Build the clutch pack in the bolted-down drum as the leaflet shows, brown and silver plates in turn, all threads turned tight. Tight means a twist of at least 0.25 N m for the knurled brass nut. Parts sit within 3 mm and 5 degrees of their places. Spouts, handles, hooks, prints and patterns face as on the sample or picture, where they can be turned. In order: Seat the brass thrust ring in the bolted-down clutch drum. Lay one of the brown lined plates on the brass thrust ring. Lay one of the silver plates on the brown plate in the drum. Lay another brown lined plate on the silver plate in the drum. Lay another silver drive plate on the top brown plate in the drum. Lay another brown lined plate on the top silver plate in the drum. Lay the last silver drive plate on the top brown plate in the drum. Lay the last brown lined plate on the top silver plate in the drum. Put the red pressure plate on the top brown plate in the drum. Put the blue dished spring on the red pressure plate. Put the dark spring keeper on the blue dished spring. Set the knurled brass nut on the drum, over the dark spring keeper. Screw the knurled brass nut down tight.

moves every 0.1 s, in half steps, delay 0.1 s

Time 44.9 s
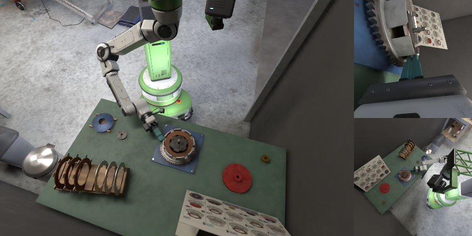C559 R482727352555514418507401488002e407678459

R500498500500500500514
hold
hold
R500500502
hold
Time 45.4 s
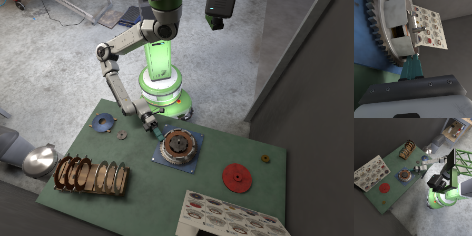C559 R482727352555514418507401488008e407678459

hold
R496498507
R486496520
R479490530
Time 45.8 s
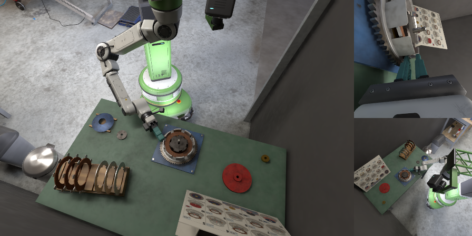C559 R481727353555514417507401488016e407678459

R476480535
R468470522506510492500
R460460496517524479500
R454460472527536468500
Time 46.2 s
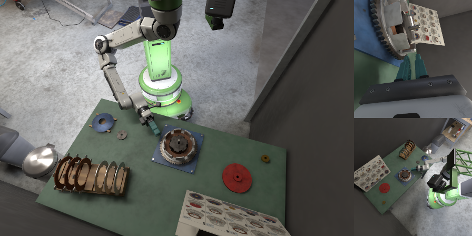C559 R475722358551515415503401484016e404672466

R454466458531540466500
R457470451532542463500
R459472451532542463500e601626543
R457472453532542463500e624638516
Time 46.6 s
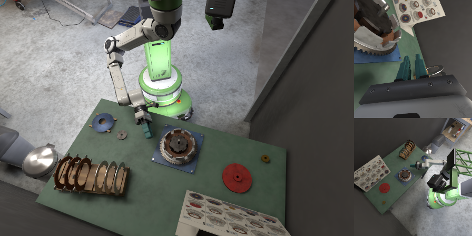C559 R466715349530525408471410467016e412683477

R457472453532544465500e626628477
R456474455532544465500e611606439
R456476455532544465500e591580411
R458478457532542465500e564554393
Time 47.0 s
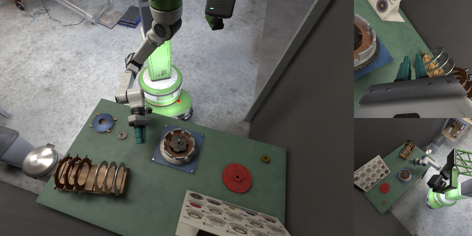C559 R457709339510541409438431462016e437709473

R464480462533542467500e514516393
R464482464533542467500e460476399
R463476460531542467500e434452395
R462472456531542466500
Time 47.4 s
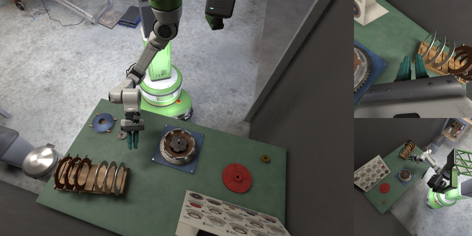C559 R448705331497560420414458472016e440713452

R465472457531542466500
R465472457531544466500
R465474459532544465500
R471484460527538468500
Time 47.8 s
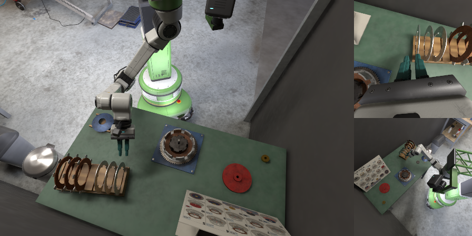C559 R441700322493578438401487495016e429700430

R481506464517524479500
R491522471510512489500
R494518483
R498508492
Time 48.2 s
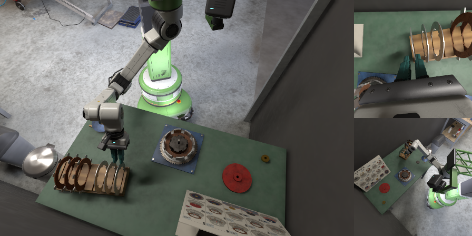C559 R437701316495586449400500509016e427691417

hold
R500500500
hold
hold
R498514492
